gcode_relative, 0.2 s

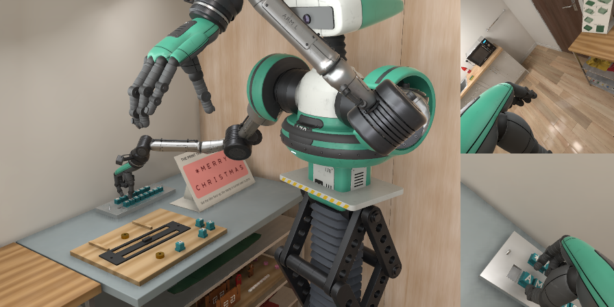R 313 -734 67, 0 0 -100, 38 -92 0, 14, tips 15 26 124, 15 68 125, 6 43 73, -9 40 65, -21 39 60. L 562 248 574, 0 0 -100, -100 0 0, 96, tips 15 12 123, 21 -106 124, 4 -106 125, -13 -107 122, -28 -104 102. Base. Camera 875 903 728, -51 -81 -29, -84 54 -3

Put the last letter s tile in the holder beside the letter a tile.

T1 G91 G1 X-10.3 Y21.4 Z11.6 A0.0 B-0.2 C12.0 S14.4
